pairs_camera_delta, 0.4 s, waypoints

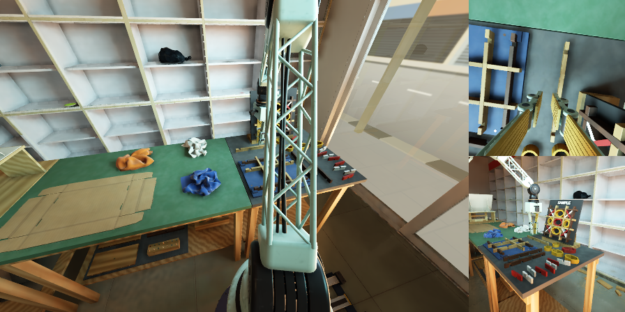R 171 -106 1048, 1 80 59, -25 -57 78, 24. Base. Camera 651, 0 -79 -61

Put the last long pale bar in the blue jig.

position x=+10 y=+0 z=+51 rotation rx=+1.1 ry=-0.3 rz=+0.4 | base forward=+0 left=+0 turn_left=+0.0
